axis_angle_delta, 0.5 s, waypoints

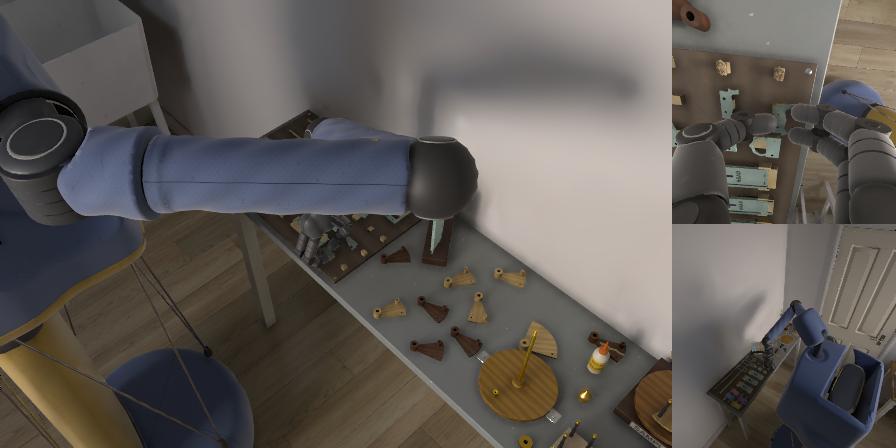R 534 -221 829, 1 -1 -100, -99 -14 0, 14, tips 0 -20 158, 15 17 160, -15 17 160. Base. Camera 58 -1063 2033, 34 56 -75, 82 -57 -5

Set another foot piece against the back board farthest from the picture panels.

position: 0.1 8.5 1.1; rotation: 0.00 -0.11 -0.99 1.6; gripper: 1.1; thumb: 0.0 0.2 -0.1; index: 0.0 -0.1 -0.1; middle: 0.0 -0.2 -0.1
base: 0.0 0.0 0.0
